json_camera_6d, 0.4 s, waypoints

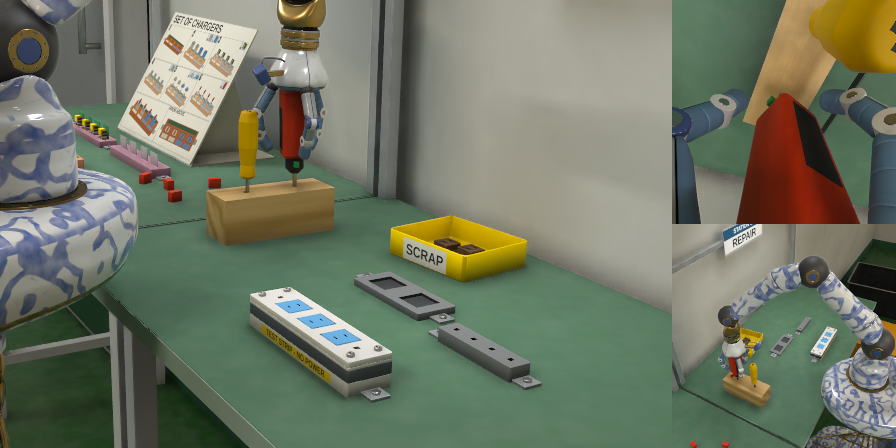R -65 -124 1570, -6 96 27, -42 -27 87, 66, tips 0 -41 147, 35 21 147, -35 20 147. Base. Camera 467, 3 -96 -28
{"arm": {"position": [-0.065, -0.124, 1.570], "rotation": [-0.907, 0.058, -0.418, -0.417, -0.273, 0.867], "gripper": 0.066, "thumb": [0.000, -0.041, 0.147], "index": [0.035, 0.021, 0.147], "middle": [-0.035, 0.020, 0.147]}, "base": [0.000, 0.000, 0.000]}

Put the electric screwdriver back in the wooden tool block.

{"arm": {"position": [-0.064, -0.168, 1.557], "rotation": [-0.907, 0.058, -0.418, -0.417, -0.273, 0.867], "gripper": 0.065, "thumb": [0.000, -0.040, 0.146], "index": [0.035, 0.021, 0.147], "middle": [-0.036, 0.020, 0.147]}, "base": [0.000, 0.000, 0.000]}
